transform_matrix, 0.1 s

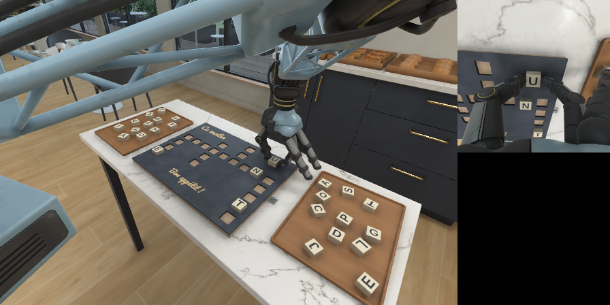R 662 -337 46, -1 0 -100, -33 -94 0, 27, tips 0 -27 176, 30 124 157, 0 23 178, -30 124 158. Camera 58 -404 485, 76 29 -58, 36 -93 1
matrix: 0.943 -0.332 -0.007 0.662 -0.332 -0.943 -0.001 -0.337 -0.007 0.003 -1.000 0.046; gripper: 0.027; thumb: 0.000 -0.027 0.176; index: 0.030 0.124 0.157; middle: 0.000 0.023 0.178; ring: -0.030 0.124 0.158

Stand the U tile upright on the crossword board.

matrix: 0.943 -0.332 -0.007 0.662 -0.332 -0.943 -0.001 -0.338 -0.007 0.003 -1.000 0.049; gripper: 0.012; thumb: 0.000 -0.025 0.175; index: 0.030 0.119 0.162; middle: 0.000 0.019 0.177; ring: -0.030 0.120 0.161
